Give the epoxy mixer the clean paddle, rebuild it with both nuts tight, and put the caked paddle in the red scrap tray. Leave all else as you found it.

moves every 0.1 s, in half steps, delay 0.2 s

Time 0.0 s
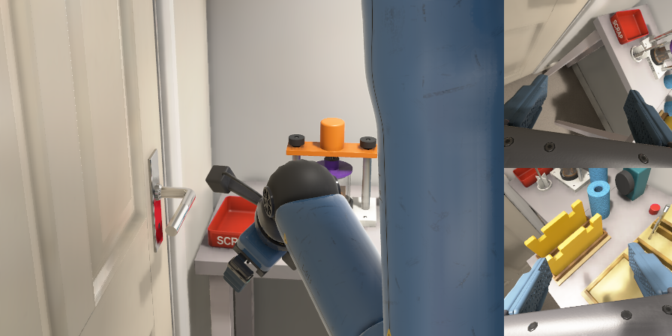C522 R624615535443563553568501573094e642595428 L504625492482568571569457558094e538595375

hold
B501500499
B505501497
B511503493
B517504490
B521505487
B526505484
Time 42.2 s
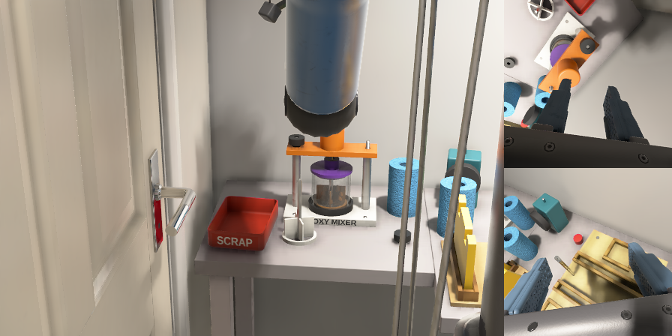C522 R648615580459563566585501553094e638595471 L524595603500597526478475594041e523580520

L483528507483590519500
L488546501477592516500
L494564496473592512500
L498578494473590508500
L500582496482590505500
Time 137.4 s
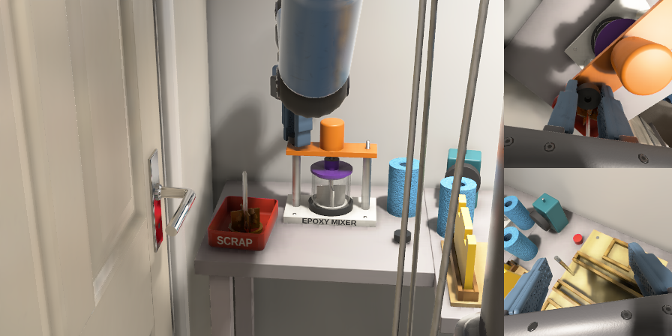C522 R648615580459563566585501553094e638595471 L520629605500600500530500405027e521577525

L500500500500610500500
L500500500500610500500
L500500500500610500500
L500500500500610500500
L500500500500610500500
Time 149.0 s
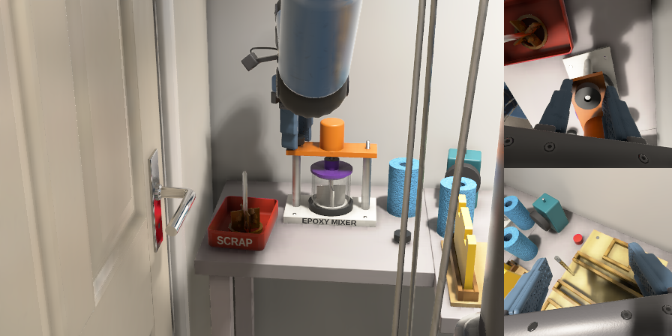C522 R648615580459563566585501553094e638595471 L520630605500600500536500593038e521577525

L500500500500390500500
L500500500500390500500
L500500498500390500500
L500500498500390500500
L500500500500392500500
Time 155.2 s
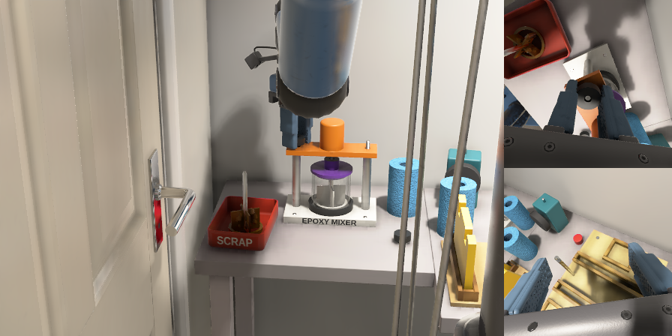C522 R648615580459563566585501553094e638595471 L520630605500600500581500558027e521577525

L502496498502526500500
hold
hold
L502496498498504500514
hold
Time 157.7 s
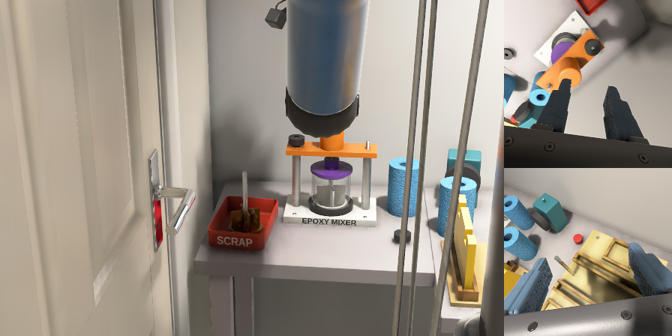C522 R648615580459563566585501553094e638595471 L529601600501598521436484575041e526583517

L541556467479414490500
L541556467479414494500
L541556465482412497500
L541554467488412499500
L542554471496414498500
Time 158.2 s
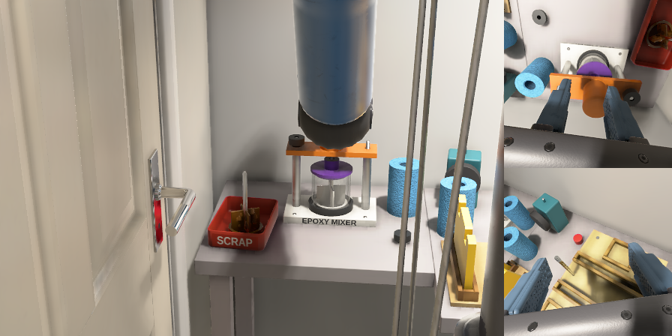C522 R648615580459563566585501552094e638595471 L540617590500600503400500505041e530584513

L542554471500414498500
L542554471502414500500
L542556471502412500500
L540556471500412498500
L540554471500414498500
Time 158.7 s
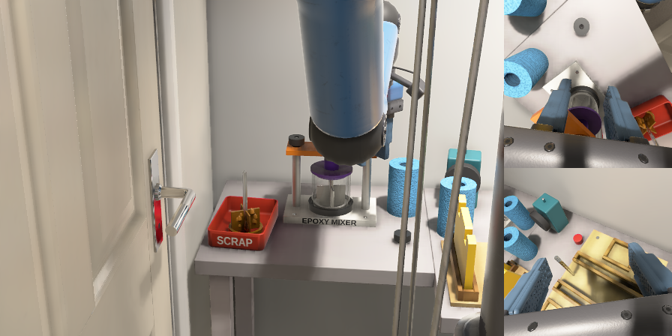C522 R648615580459563566585501553094e638595471 L552633582499600500429500430041e533588505

L540554473500416500500
L534550477500422500500
L525546484502430500500
L513540489502444500500
L506532494500458498500
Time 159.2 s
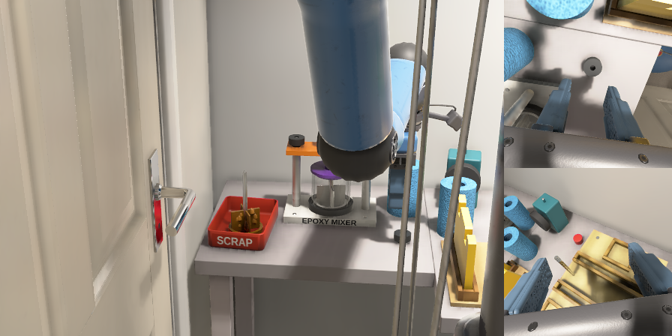C522 R648615580459563566585501553094e638595471 L562648575500600500499500400041e535590500

L502518498500476498500
hold
hold
hold
L502516500
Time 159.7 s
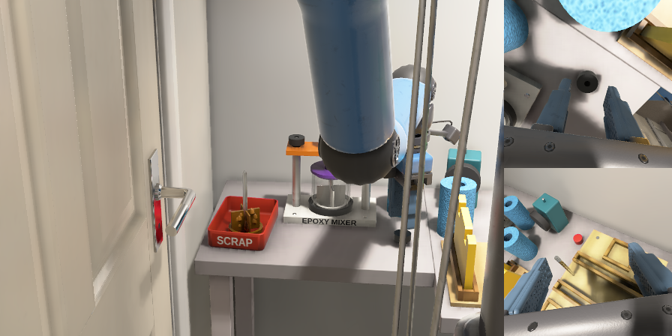C522 R648615580459563566585501553094e638595471 L563654574500600500526500403041e535590500

L502534502
L500540502
L500536500
L500522498
hold
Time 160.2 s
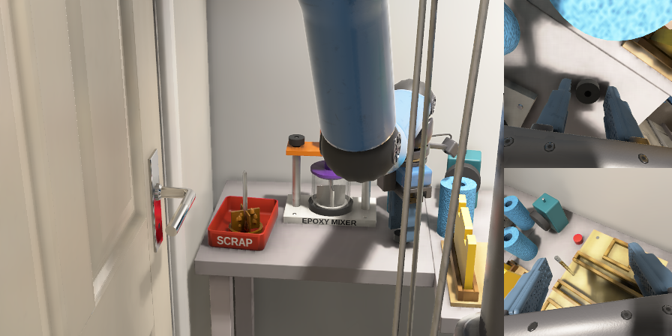C522 R648615580459563566585501553094e638595471 L564662574500600500525500403041e535590501

hold
hold
L500500500500500500460
hold
hold
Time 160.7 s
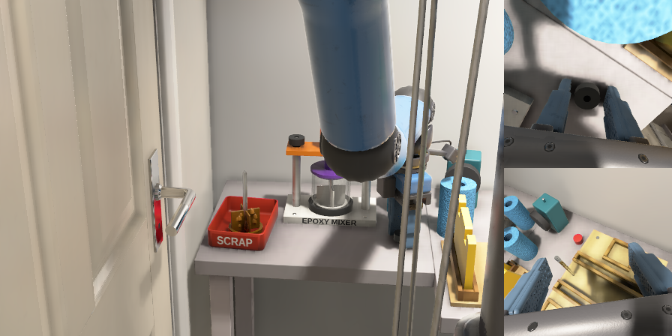C522 R648615580459563566585501553094e638595471 L564663574500600500525500403041e535590501

hold
L500498500
hold
hold
L500502500
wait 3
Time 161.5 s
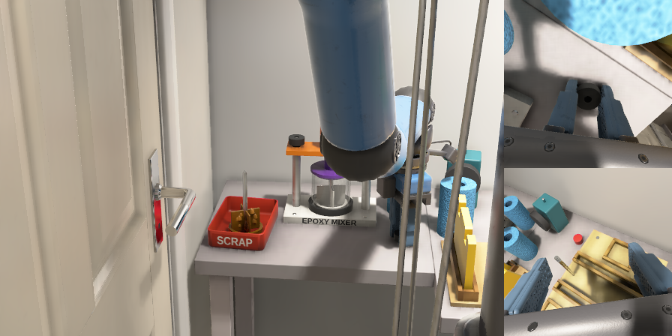C522 R648615580459563566585501553094e638595471 L564663574500600500525500403027e535590501

hold
L500482500500498500500
L500458500500492500500
L500430500500480500500
L498412500500468500500
L495402508500460502500
L490402521498454502500
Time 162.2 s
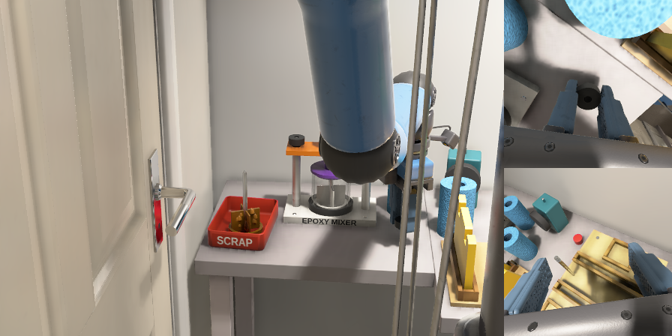C522 R648615580459563566585501553094e638595471 L564651574501600501536500407027e535590499

L481408542498452500500
L473420560500454500500
L466434573500456500500
L462448579500458500500
L464462573500460500500
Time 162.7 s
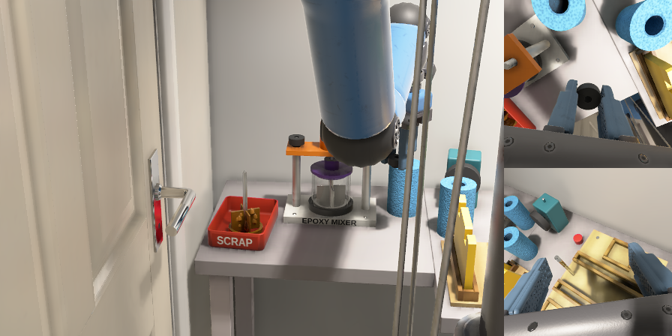C522 R648615580459563566585501553094e638595471 L559627585500600500572500430027e536584512

L469478563500464500500
L481506538502472500500
L493528515502482502500
L500524500
L502508498
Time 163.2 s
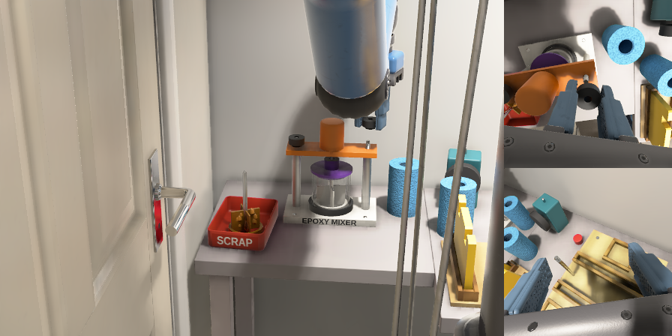C522 R648615580459563566585501553094e638595471 L551622601500600500590500457027e535577524

L500500498
hold
L498500500
L498506500500500498500
L500510500
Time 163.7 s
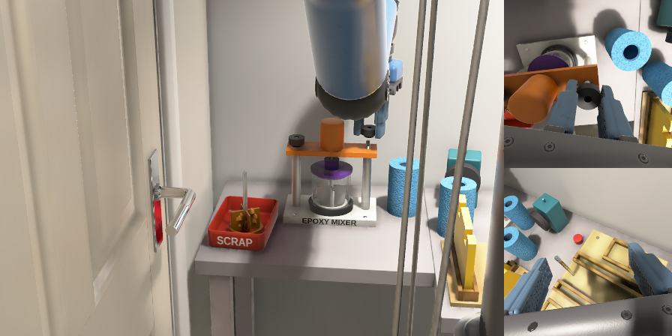C522 R648615580459563566585501553094e638595471 L551624601499600500591501458027e535577523

L500512500
L500512500
hold
hold
hold
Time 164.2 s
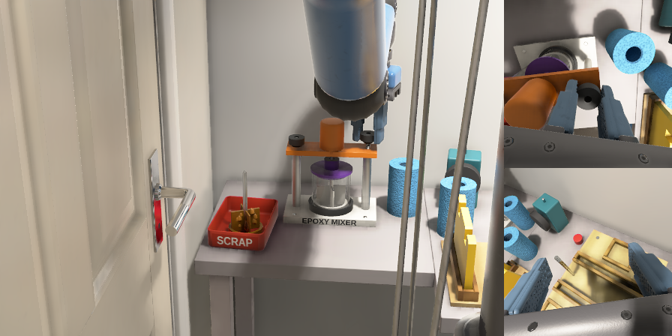C522 R648615580459563566585501553094e638595471 L551627601500600500591500459027e534577523

L500508500
L500514500
L500510498
L500504500
hold
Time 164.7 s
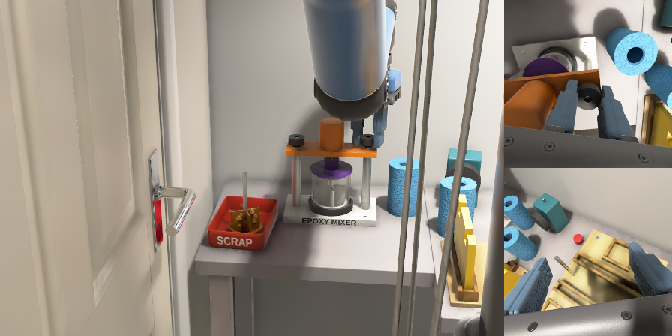C522 R648615580459563566585501553094e638595471 L551629601500600500591500459027e534578523

hold
L500504500500546500500
L500504500500592500500
L500504500500608500500
L500504500500610500500
L500504500500610500500
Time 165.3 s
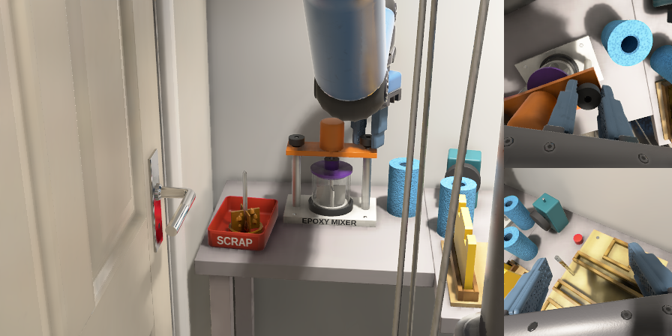C522 R648615580459563566585501553094e638595471 L551629601500600500565500424027e534577523

L500504500500610500500
L500504500500612500500
L500504500500612500500
L500504500500610500500
L500504500500610500500
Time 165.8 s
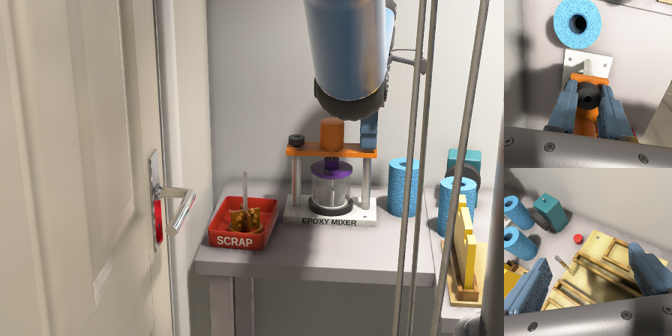C522 R648615580459563566585501553094e638595471 L551629601500600500466500406027e534577523

L500504502502612500500
L500504502502612500500
L500504502500612500500
L500504502500610500500
L500504502502610500500
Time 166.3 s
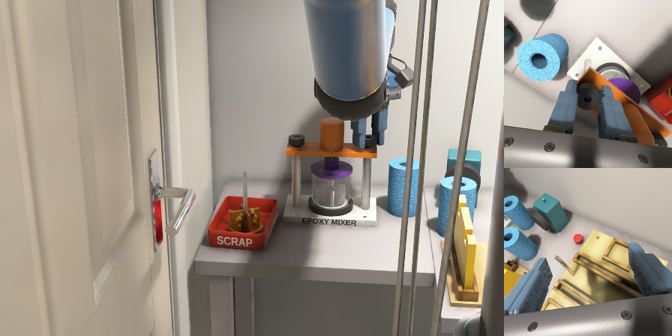C522 R648615580459563566585501553094e638595471 L551629601500600500402500482027e534577523

L500504502500612500500
L500504502500610500500
L500504502500610500500
L500504502500612500500
L502504500500612500500
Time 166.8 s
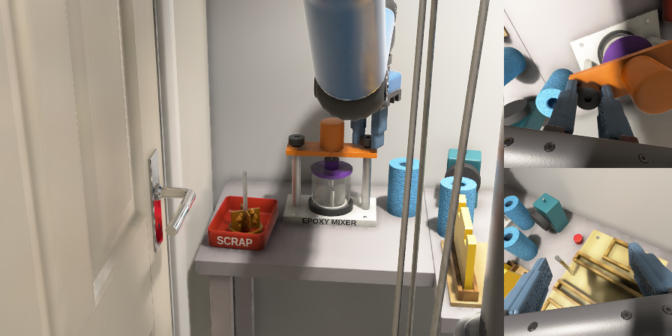C522 R648615580459563566585501553094e638595471 L551629601500600500435500576027e534577523

L502504500500612500500
L502504500500610500500
L502504500500610500500
L502504500500612500500
L500504500500612500500
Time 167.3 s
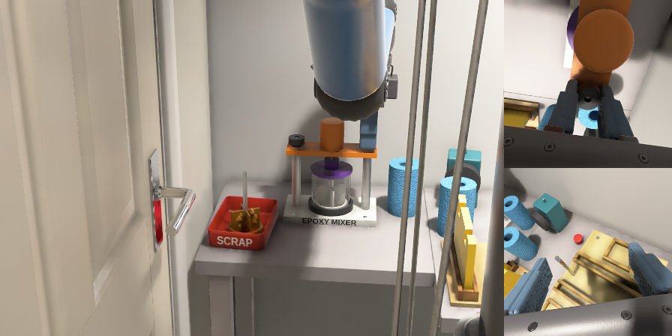C522 R648615580459563566585501553094e638595471 L551629601500600500533500594027e534577523

L500504500500612500500
L500504500500610500500
L502504500500604500500
L502504500500564500500
L500504500500524500500
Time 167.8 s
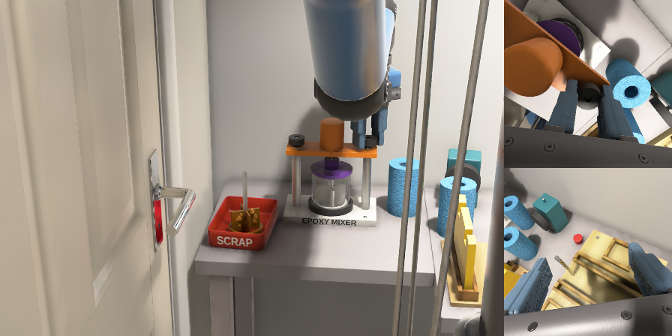C522 R648615580459563566585501553094e638595471 L551629601500600500598500519027e534577523

hold
hold
L500504500500500500511
hold
hold
